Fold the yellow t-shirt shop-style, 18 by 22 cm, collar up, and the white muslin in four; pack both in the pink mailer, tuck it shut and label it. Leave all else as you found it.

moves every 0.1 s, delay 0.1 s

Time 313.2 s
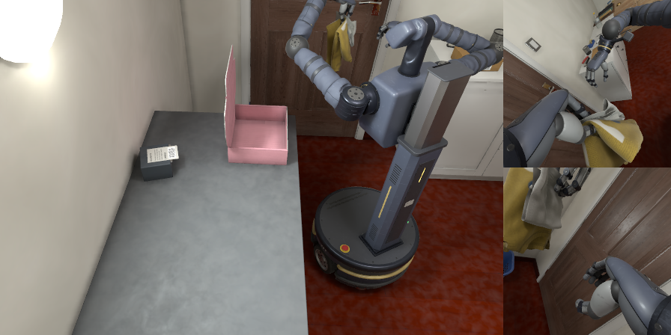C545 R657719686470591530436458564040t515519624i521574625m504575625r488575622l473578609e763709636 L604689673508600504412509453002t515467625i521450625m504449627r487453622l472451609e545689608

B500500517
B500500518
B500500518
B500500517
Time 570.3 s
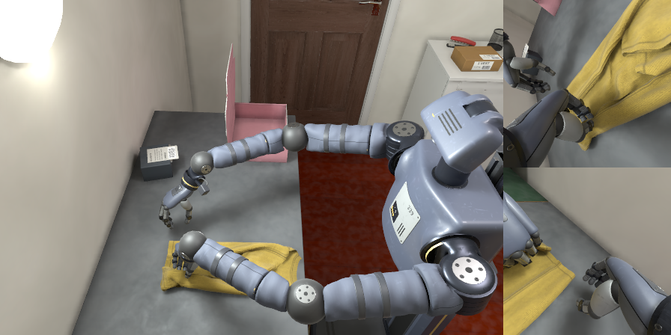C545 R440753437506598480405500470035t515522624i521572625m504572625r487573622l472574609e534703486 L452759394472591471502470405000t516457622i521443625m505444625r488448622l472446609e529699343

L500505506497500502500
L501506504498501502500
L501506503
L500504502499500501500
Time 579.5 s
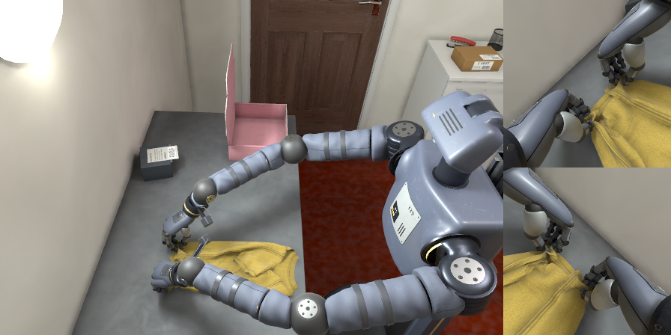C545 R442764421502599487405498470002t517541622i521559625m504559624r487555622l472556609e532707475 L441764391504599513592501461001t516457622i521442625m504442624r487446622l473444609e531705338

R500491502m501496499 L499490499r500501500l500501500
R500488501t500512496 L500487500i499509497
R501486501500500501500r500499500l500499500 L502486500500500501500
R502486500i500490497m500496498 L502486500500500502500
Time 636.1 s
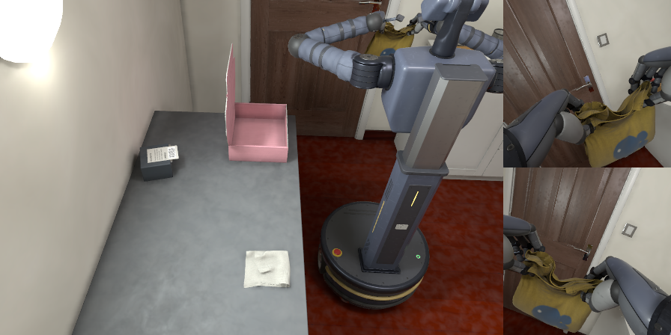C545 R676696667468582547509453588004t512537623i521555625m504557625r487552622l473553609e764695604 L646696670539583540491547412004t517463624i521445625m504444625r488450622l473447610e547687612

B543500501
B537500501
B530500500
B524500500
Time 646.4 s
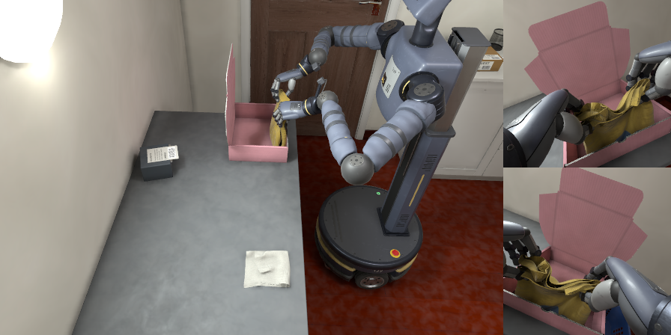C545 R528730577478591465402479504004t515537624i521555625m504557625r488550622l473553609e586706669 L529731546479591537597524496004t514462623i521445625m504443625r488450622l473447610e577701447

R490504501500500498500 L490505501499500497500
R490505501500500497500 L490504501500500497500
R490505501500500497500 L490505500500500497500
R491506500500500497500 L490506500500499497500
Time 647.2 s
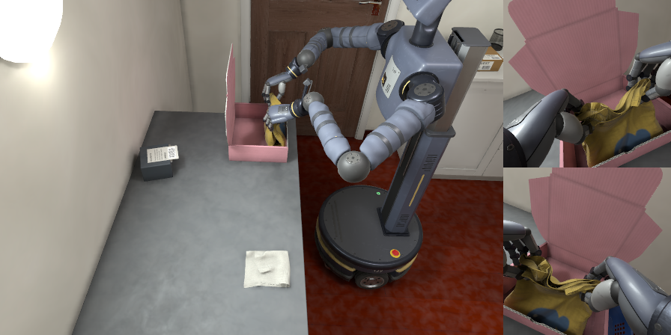C545 R519735577486593465401486504004t515537624i521555625m504557625r488550622l473553609e584706666 L520736547488592537599515496004t514463623i521445625m504443625r488450622l473447610e575701450

R490506501500500498500 L491506500499500497500
R491506501500500498500 L491506500500500497500
R491507501500500498500 L491507500500500498500e497498503
R491507501500500498500 L491507500500500498500
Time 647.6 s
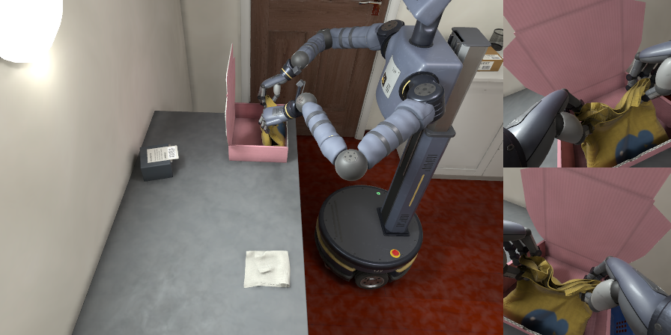C545 R515738577489593464401490504004t515537624i521555625m504557625r488550622l473553609e583707665 L516739547492593536599510495004t514463623i521445625m504443625r488450622l473447610e573701452

R491507501500500497500 L491507500500500498500
R491507500e496497497 L491507500500500498500
R491507500500500498500 L492508500500500498500
R492508501 L492508500500499498500
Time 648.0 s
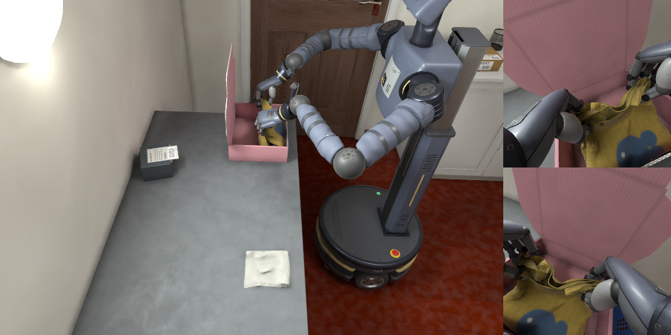C545 R511741577493593464400494504004t515537624i521555625m504557625r488550622l473553609e581707663 L512742547495593536600507495004t514463623i521445625m504443625r488450622l473447610e572701454

R492508501500500499500 L492507500500499498500
R492508501500500498500 L492507501500500498500
R493508501 L492507500
R493508501500500499500 L493508500500500499500
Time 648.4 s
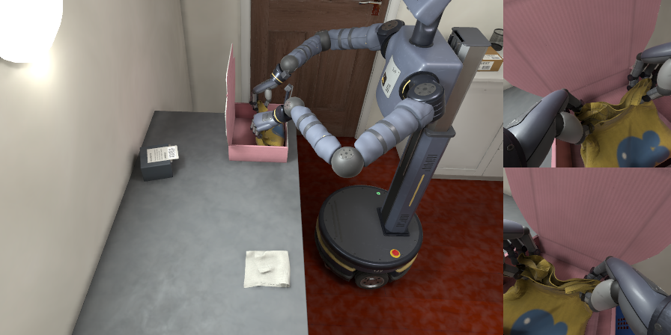C545 R508745578495593464400497504004t515537624i521555625m504557625r488550622l473553609e580707661 L509745547498593536600504496003t514463623i521445625m504443625r488450622l473447610e571702456

R493508501500501499500 L493507500500500499500
R493508501500501499500 L493507500500500499500
R494508500500500499500 L493507500500500499500
R494508500500500498500 L494507500500500498500
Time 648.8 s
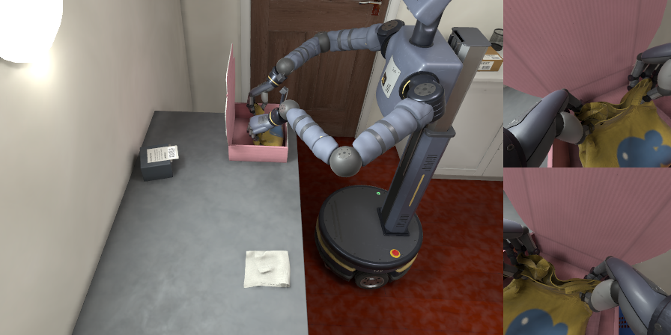C545 R505748578497593464400498505004t515537624i521555625m504557625r488550622l473553609e579708660 L506749547500593536600502496003t514463623i521445625m504443625r488450622l473447610e570703457

R494507501 L494507500
R494507501500500499500 L494507500499500499500
R495508500500500499500 L494507500499500499500
R495508500500500499500 L494507500500500498500
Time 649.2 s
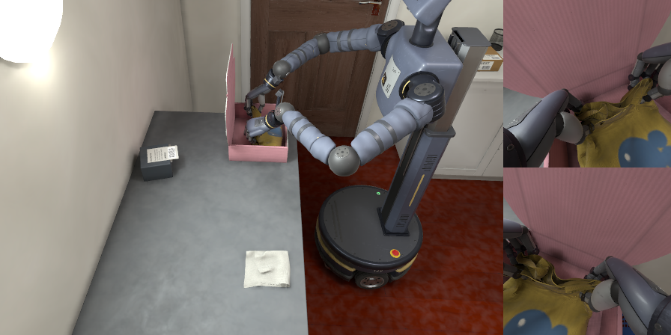C545 R502752578499593464400500505004t515537624i521555625m504557625r488550622l473553609e578709658 L503752547502593536600500495003t514463623i521445625m504443625r488450622l473447610e569704459

R495507500500500498500 L495507500
R495507501t502514495i500491497 L495506501500500499500
R496507501500500499500t501508497i500494498m500497499 L496506501500500499500
R498505501t501507499i500495499m500498500 L498504500
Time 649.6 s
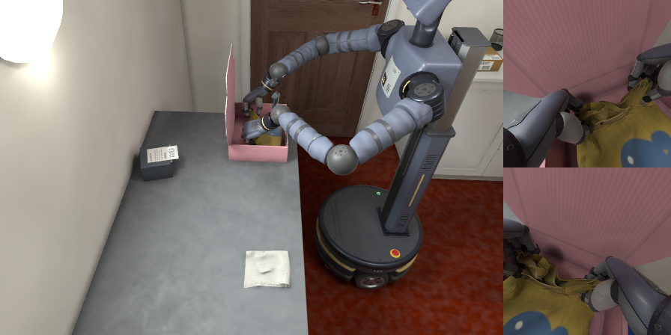C545 R500755578501594465400502505004t515537624i521555625m504557625r488550622l473553609e577710656 L501755547504593536600498495003t514463623i521445625m504443625r488450622l473447610e569705461

Rt501507498
R500500500t501509497m500497499l499499500
Rt501510497i499494498r500499500 L500500500
Rt501509498
Rt501510497 L500500500500500499500
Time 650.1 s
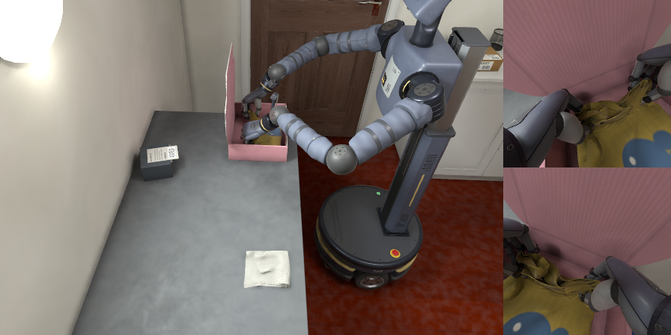C545 R499756578501594465400503505005t515536624i521555625m504556625r488550622l473552609e577710655 L500756547504593536600497495003t514463623i521445625m504443625r488450622l473447610e569705462

Ri500494498
Rl500499500
Rt502512497i500493498m501496499
Rt501509497i500494498m500497499
Rm500497499
Rt501510497r500499500
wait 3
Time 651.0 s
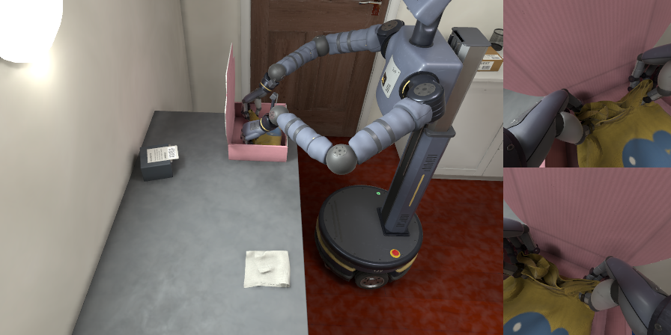C545 R499756578501593465400503505005t515535625i522554626m504556625r487549622l473551609e577710655 L500756547505593536600496495003t514463623i521445625m504443625r488450622l473447610e568705462

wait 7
R499500499 L498500500
R498500498 L497500500
R498500498 L496500500
R498500498 L496500500
R497499498i499494498 L496499500
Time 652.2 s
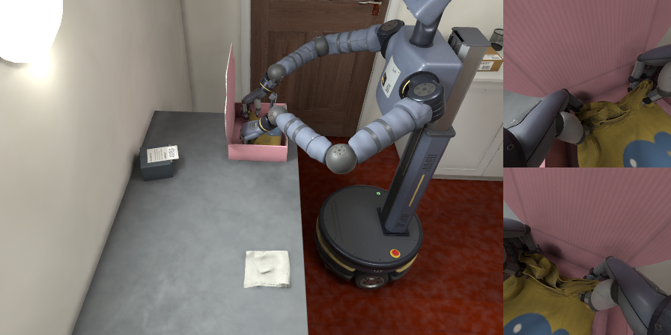C545 R499756578501593464400503505005t515535624i522554626m504556625r487549622l473551609e577710655 L499756547505593536600496495004t514463623i521445625m504443625r488450622l473447610e568705462

R497499498 L497499499e498496501
Rt501508498i499496499r500502500l499502500 L497500500t503488497i500507498m500503499r500498500l499499500
R499500499t500503499i500501499m500501499r500507500l499505500 L498500500t502498500i500499500m500499500r499492500l499493500
R499500500t501500500i500504500m500503500r500511500l499508500 L498499500500500501500t501504501i500494500m500496501r500492500l500492500
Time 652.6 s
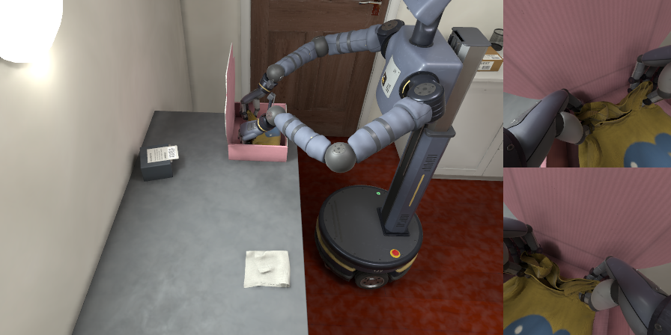C545 R498756577501593464400503505005t515535625i521554626m504556625r487549622l473551609e576710654 L497756547505593536600496495004t514463623i521445625m504443625r488450622l473447610e567704463

R499500500t500499500i500505500m500504500r500508499l500507500 L498499500t501504501r500491500
Rt500497500i500506500m500505501r500506500l500507500 L498500500500500501500t501508500i500492499m500493500r500491500l500493500
R499500500t500496500m500503500r500504500l500506500 L498500500500500502500t501505500i500495500m500497500r500495500
R499499500500500501500i500503500m500503500r500504500l500506500 L498499500500500502500t500506500i500495501m500495500r500494500l500493500
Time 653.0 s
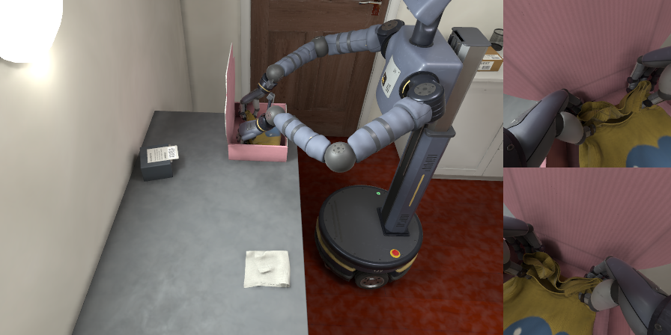C545 R497756577501593464400503505011t515534625i521560626m504560625r487559621l472560609e576710653 L496756547504593536600498495014t515468625i521438625m504438626r488439622l472438610e567704463

R499499500t500497500i500502500m500502500r500504500 L499499500500500502500i500497501m500497500l500495500
R499500500500500501500t500497500i500502500m500503500r500503500l500503500 L499498500500500503500t500503500i500498500m500497500r500496500l500495500
R499500500500500501500t500497500i500503500m500503500r500503500l500503500 L499497500500500503500t500502500i500498500m500497500r500497500
R499500500500500502500t500497500l500503500 L498494500500500504500m500498500
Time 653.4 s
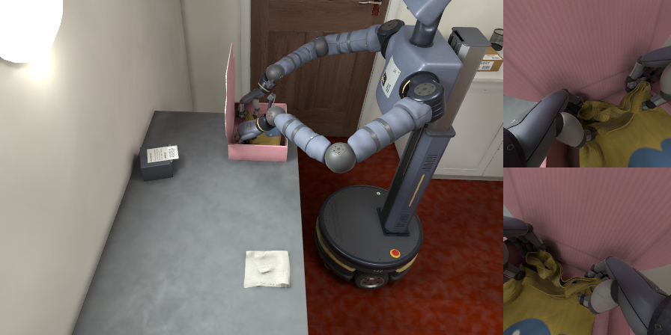C545 R496756577500593464400502505018t515530624i521564626m504564626r487564622l472566609e576710653 L496756547501593536600501495025t515473625i521433626m504433625r488433622l472431610e568704463

R499499500t500497500i500503500m500503500r500503500l500503500 L499491500501500505500t500502500l500499500
R499499501500500502500 L499488500501500506500t500501500
R499498500500500503500t500498500i500502500m500502500r500503500l500502500 L500487500500500506500
R500494500500500504500 L500487500500500505500
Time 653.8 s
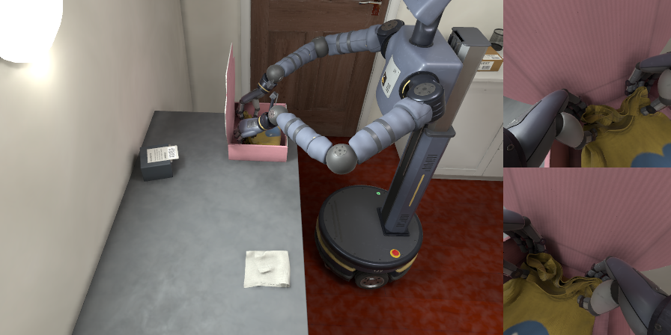C545 R496756577498593464400499505025t515527624i521567626m504567625r487567622l472569609e576711654 L495752547494593536600509495028t515475624i521432626m504431626r488431622l472429610e569705462

R500487500500500506500t500498500i500501500m500501500l500502500 L500488500500500504500i500499500m500499500l500499500
R500484500500500507500i500501500 L501489500500500504500
R500483500501500507500e502495507 L501489500500500504500
R501483500501500507500 L501489500501500503500e500495496
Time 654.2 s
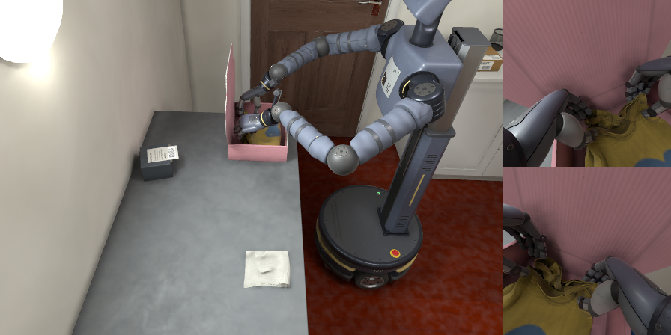C545 R495751577490593464401491504028t515525624i521568626m504568625r487569622l473571609e577711655 L494746547487592536599516495029t515475624i521431626m504431626r488431622l472429610e569704460

R501484500500500506500m500501500 L501489500501500503500
R501485500500500505500 L501490500500500503500
R501486500500500504500 L501491500500500503500
R501487500500500503500 L501490500
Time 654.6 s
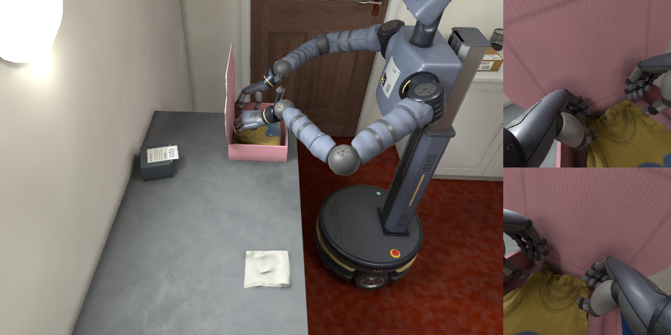C545 R495744577481592465402482504029t515525624i521569626m504569625r487569622l473572609e578709657 L495742547483591537598520495029t515475624i521431626m504431626r488431622l472428610e569702459

R502487500500500503500 L501491500500500502500
R501487500500500503500 L501491500
R501489500500500502500 L501492500500500501500
R501493500500500501500 L501495500500500501500
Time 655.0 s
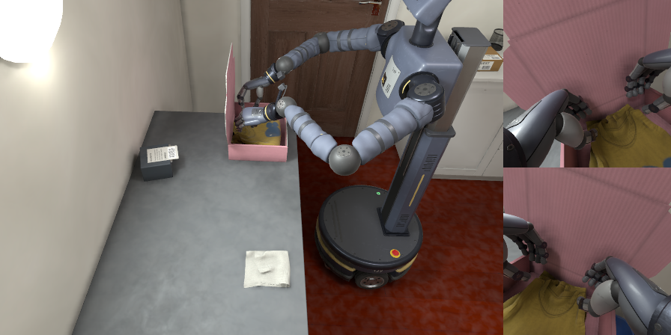C545 R496738577477591465403477504029t515525624i521569626m504569625r487569622l473572609e578708659 L495738547480591537597523495029t515475624i521431626m504431626r488431622l472428610e570702458

hold
hold
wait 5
R501500500t500501500i500499500m500499500r500499500l500499500 Lt500499500i500501500m500502500r500501500l500501500
R506500500 L505500500500500499500
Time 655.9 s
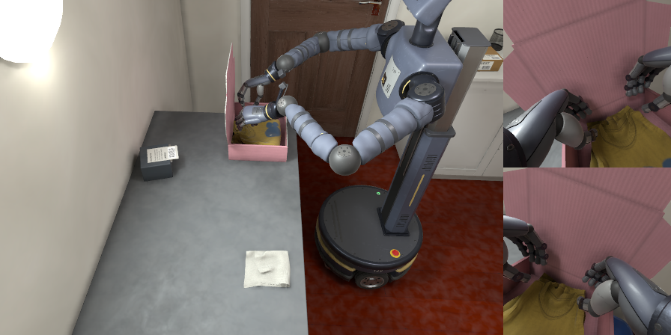C545 R496736577476591465403476505029t515525624i521569626m504569625r487569622l473572609e578708659 L495737547479591537597524495029t515475624i521431626m504431626r488431622l472428610e570701457

R511500501500500499500r500498500l500497500 L511500500500500498500i500502500m500501500r500502500l500503500
R514500501500500498500t501506499i500497499m501498499r500498500l500498500 L514500500500500498500t500494499i500504499m500501499
R515500500500500497500t500503500i500497500m500496500r500497500l500497500 L515500500500500498500t500497500i500504500m500503500r500503500l500503500
R515501500500500497500t500503500i500498500m500499500e503496506 L515500500500500497500t500495499i500503499m500502499
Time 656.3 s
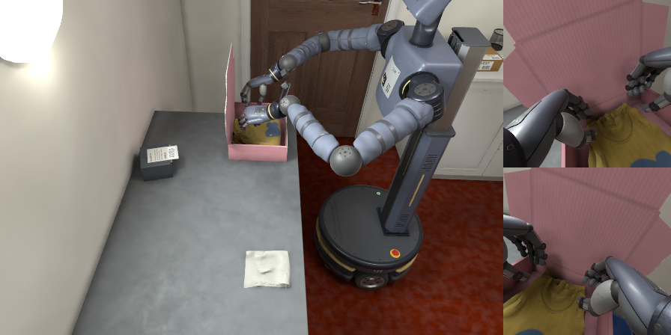C545 R500737577477591465403477505026t515527624i521567625m504568625r487567622l473569609e580708661 L499737547481591537597522496025t515473624i521433626m504432625r488433622l472431610e570702456

R516501500500500497500t501507498i500496499m500498499r500496500l500496500 L515501500500500497500t500499500i500503500m500502500r500504500l500504500
R516501500500500497500t500501500i500499500m500499500 L516501500500500497500t500499500
R516501500500500497500t500505499i500497500m500498500r500496500l500496500 L516502500499500497500t500494499i500504499m500501500r500504500l501504500e502496495
R516503500500500497500t499499501i500499501m500498501 L515503499499500497500t500497500i500502500m500504500
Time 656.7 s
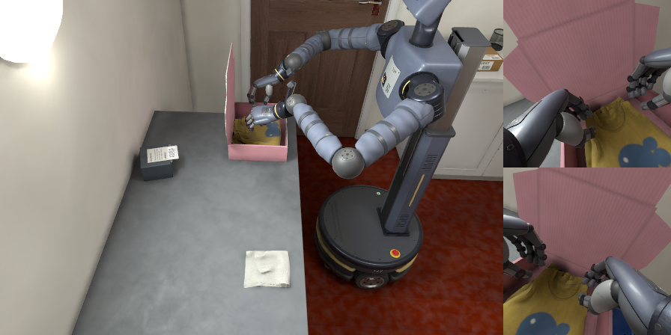C545 R507737577481592465402482505017t516533623i521563625m504565625r487563622l473566609e581707663 L506737547485592537598518496019t515470624i521437625m504435625r488436622l472435610e572702454

R515505499500500497500t500502501i500496500m500495500r500497500l500497500 L515504499500500497500t500499500m500501500r500503500l500503500
R514506499500500497500t500501501i500496500m500495500 L515506500500500497500t501495499i500503500m500502500
R513506499500500497500t500502499i500497499m500499499r500497500l500497500 L513507499500500497500t500498500i500504500m500504500r500503500l500503500
R513507499500500497500t501509497i499494498m500498499 L512507499500500497500t500498501i500503500
